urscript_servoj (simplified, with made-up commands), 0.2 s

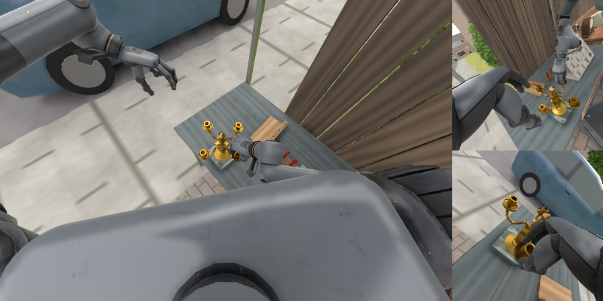R joints -4 60 -57 131 -2 -45 44, 348 -113 206, 2 1 -100, 82 57 3, 33, tips 17 22 123, 26 71 124, 6 72 124, -13 40 64. L joints 74 63 -69 85 141 -72 -59, 553 128 447, -25 -19 -95, 0 98 -20, 67, tips 17 -5 124, 27 -88 125, 6 -88 125, -13 -41 67. Torso joints 843. Base. Head -11 66. Camera 108 -12 835, 40 -8 -91, -19 -98 0
right: servoj([-0.0770, 1.0402, -0.9988, 2.2933, -0.0372, -0.7858, 0.7704])
right: rq_move(168)
right: set_thumb([0.017, 0.022, 0.123])
right: set_index([0.026, 0.071, 0.124])
right: set_middle([0.006, 0.072, 0.124])
right: set_ring([-0.013, 0.040, 0.064])
left: servoj([1.2887, 1.0991, -1.2096, 1.4809, 2.4534, -1.2564, -1.0291])
left: rq_move(77)
left: set_thumb([0.017, -0.005, 0.124])
left: set_index([0.027, -0.088, 0.125])
left: set_middle([0.006, -0.088, 0.125])
left: set_ring([-0.013, -0.041, 0.067])
set_torso([0.843])
set_base([0.000, 0.000, 0.0000])
set_head([-0.1931, 1.1521])

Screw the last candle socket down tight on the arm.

right: servoj([0.2361, 1.2456, -1.1961, 2.2950, 0.3772, -0.5261, 0.3649])
right: rq_move(167)
right: set_index([0.025, 0.071, 0.124])
right: set_ring([-0.013, 0.040, 0.066])
left: servoj([1.2881, 1.0990, -1.2094, 1.4794, 2.4541, -1.2578, -1.0304])
left: rq_move(76)
set_base([0.000, 0.000, -0.0001])
